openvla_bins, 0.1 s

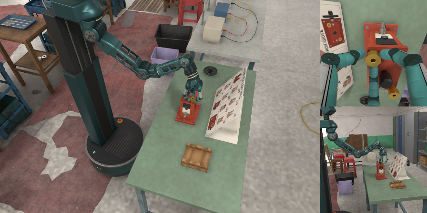R 191 -48 1407, 2 66 75, -68 -54 49, 29, tips 0 -25 152, 19 11 152, -18 11 152. Base. Camera 1233, -2 -66 -75

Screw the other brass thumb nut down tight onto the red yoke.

128 128 128 129 149 152 34 128 134 126 125 127 126 132 125 126 128 128 128
